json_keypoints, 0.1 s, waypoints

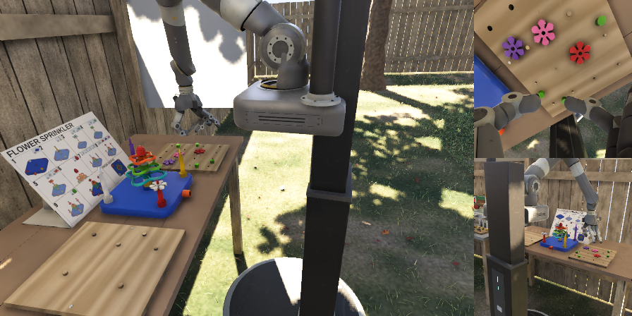R 491 -191 132, 0 1 -100, -50 -87 -1, 32, tips 0 -29 158, 30 119 162, 0 26 160, -30 124 157. Base. Camera -104 833 559, 32 -84 -43, -94 -33 -5
{"arm": {"points": [491.7, -192.2, 252.2, 504.3, -168.6, 132.4, 478.2, -213.8, 132.1], "thumb": [0.0, -29.2, 157.7], "index": [30.3, 118.6, 162.2], "middle": [0.0, 26.3, 159.8], "ring": [-30.3, 124.3, 156.9]}, "base": [0.0, 0.0, 0.000]}

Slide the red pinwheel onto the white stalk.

{"arm": {"points": [500.4, -246.7, 220.1, 515.7, -223.7, 100.5, 489.1, -268.5, 99.8], "thumb": [0.0, -29.5, 157.7], "index": [30.3, 124.2, 156.6], "middle": [0.0, 26.4, 159.7], "ring": [-30.3, 123.7, 157.6]}, "base": [0.0, 0.0, -0.001]}
